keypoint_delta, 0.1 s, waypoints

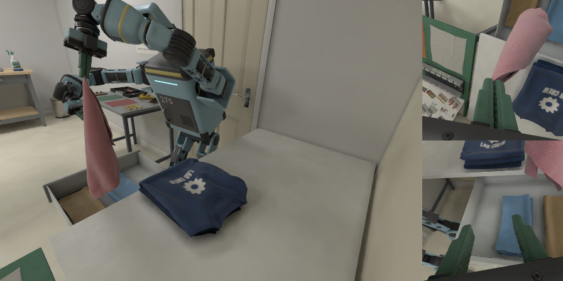R -561 343 916, 78 53 -34, -40 0 -92, 49. L -411 99 679, -5 91 -41, 63 35 70, 2. Base. Camera 1353, 2 43 90, 100 -4 0

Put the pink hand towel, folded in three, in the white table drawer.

R502498496499499492500499501 L501499499494501502504503505 B501500500
